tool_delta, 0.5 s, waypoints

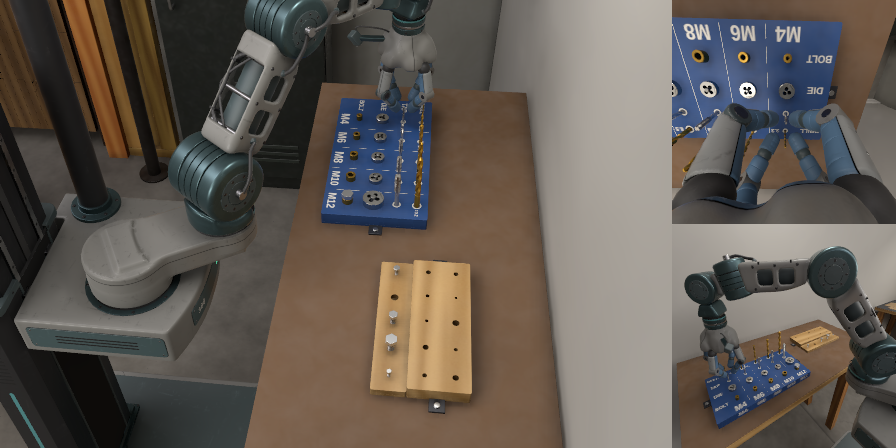R 117 899 1227, 0 100 0, 77 0 64, 26, tips 0 -23 157, 22 0 157, 0 22 157, -22 0 157. Base. Camera 980, -1 71 70, 100 2 0

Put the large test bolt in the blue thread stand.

R450417452500500472502t500499500i501500500m500501500r499500500 B500500500
